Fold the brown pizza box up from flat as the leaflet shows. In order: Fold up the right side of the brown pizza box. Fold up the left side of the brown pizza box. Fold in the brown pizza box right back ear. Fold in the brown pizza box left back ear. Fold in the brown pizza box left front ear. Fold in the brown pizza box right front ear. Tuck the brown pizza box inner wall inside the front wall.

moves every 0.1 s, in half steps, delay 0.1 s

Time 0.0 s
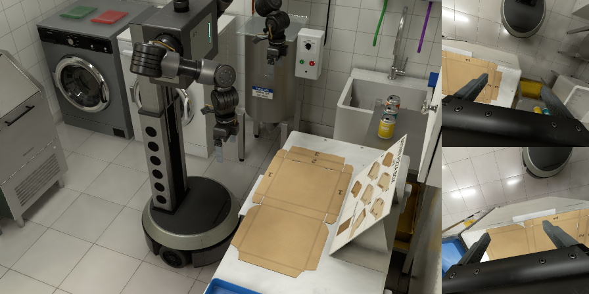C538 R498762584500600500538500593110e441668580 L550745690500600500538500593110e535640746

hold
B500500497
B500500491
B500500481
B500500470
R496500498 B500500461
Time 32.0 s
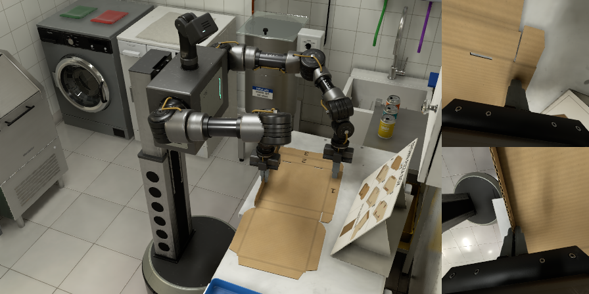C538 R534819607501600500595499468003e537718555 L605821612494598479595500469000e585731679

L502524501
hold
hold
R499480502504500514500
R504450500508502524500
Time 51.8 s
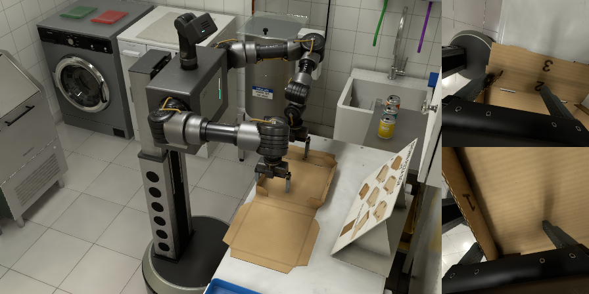C538 R542822600503600499592497461109e535723548 L567819649500600500593500462110e588724700

L514506456e497498462
L505510455e496500457
L495510459
L484508462
L476502469
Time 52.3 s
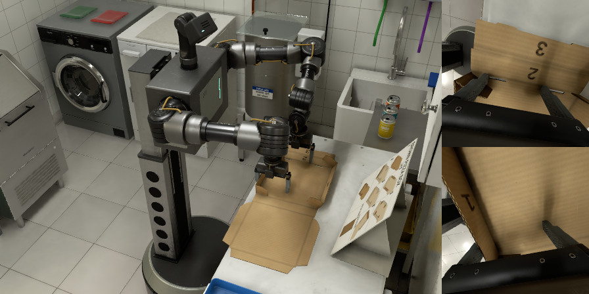C538 R542823600503600499592497461110e535723548 L570820640500600500593500462110e588725691

L470500475
L481472485
L496432495500502500500e494438503
L529422518500506500500e494410533
L561444539500512500500e497428557
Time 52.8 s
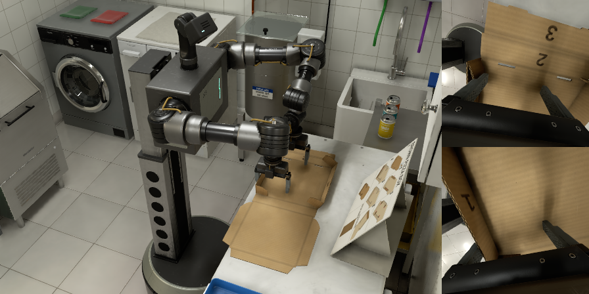C538 R542823600503600499592497461110e535723548 L564815635501600499593499462110e586721686

L602484559500522500500e504470582
L635514565500530500500e510508589
L646538561500534500500e511536574
L635552549499532497500e509542548
L608558530499528497500e507538522
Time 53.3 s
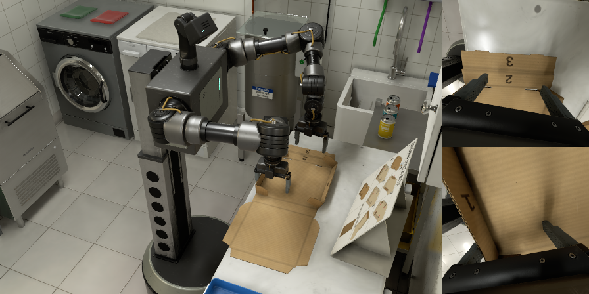C538 R542823600503600499592497461110e535723548 L588811648501600499584499445110e587714703

L583556514499522497500
L548546498501514498500
L520536488
L500524479
L493512471
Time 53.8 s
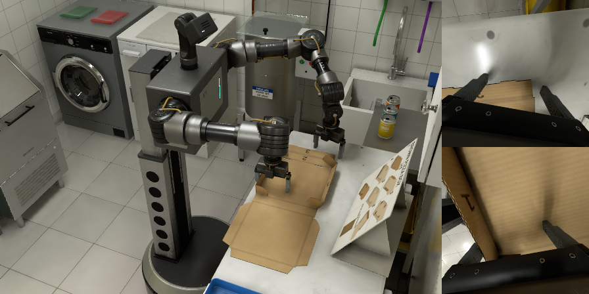C538 R542823600503600499592497461110e535723548 L605821652502600498574498433110e588722703

L491500470
L493490478
L498490490
L504498502
L505512507
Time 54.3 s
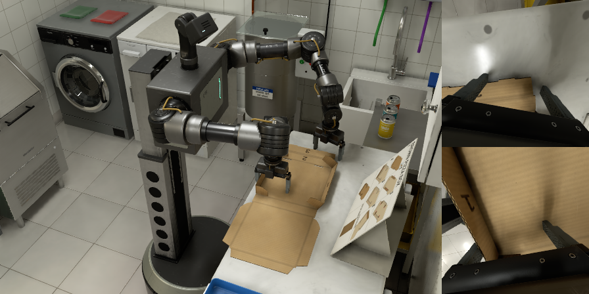C538 R542823600503600498592496460110e535723548 L604821649503600500573498432110e588722700

L504518505497496501500
L501514494
L495508479
L493504474
L494498477
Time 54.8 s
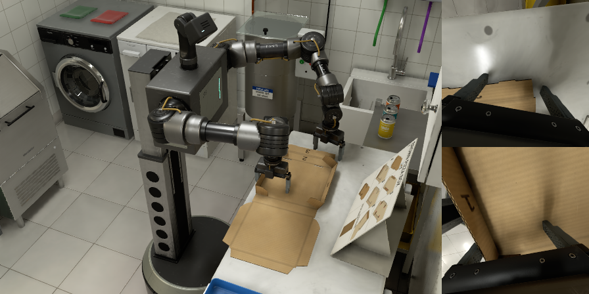C538 R542823600503600499592496460110e535723548 L604822650502600499574498432110e588723701

L494486477
L492474476
L492464473
L490458468e496472491
L487452461496490503500e494466486
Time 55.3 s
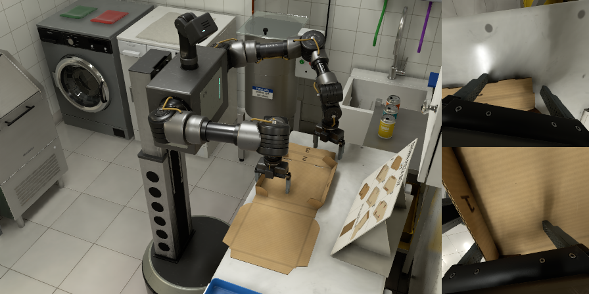C538 R542823599503600498592496460110e535723548 L604818648503600500573498431110e588720700

L485450456496484503500e493466483
L489460456500474509500e494478469
L499476463507464517500e491486448
L509490466514456525500
L514498465517452532500
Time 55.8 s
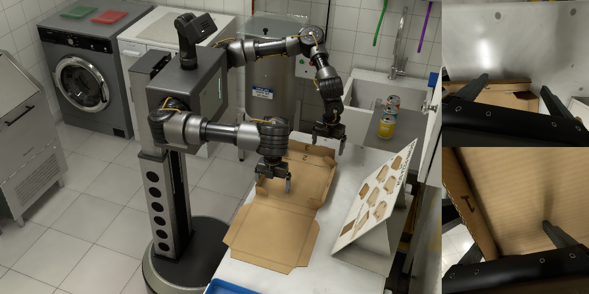C538 R542823599503600498591496460110e535723548 L601808642500600501579501438110e586714693

L511510458517462536500
L505518453515478535500e461542360
L499516459509492525500e461530385
L499506472
hold
